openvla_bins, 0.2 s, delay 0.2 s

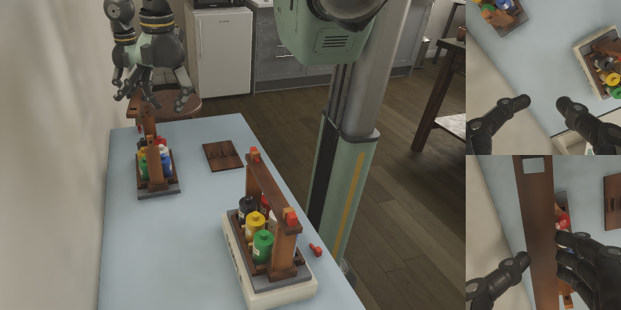R -286 -185 959, 2 82 57, 99 -9 10, 26, tips 0 -23 144, 23 21 146, 0 21 146, -23 21 146. L -136 -105 662, -1 81 58, 94 21 -27, 28, tips 0 23 145, 23 -98 133, 0 -22 146, -23 -100 131. Base. Camera 657, 0 -82 -57

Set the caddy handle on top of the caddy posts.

127 128 129 128 128 128 24 128 128 128 128 128 128 128 128 128 128 128 128 127 127 129 128 128 128 57 128 128 128 128 128 128 128 128 128 128 128 128 119 126 136
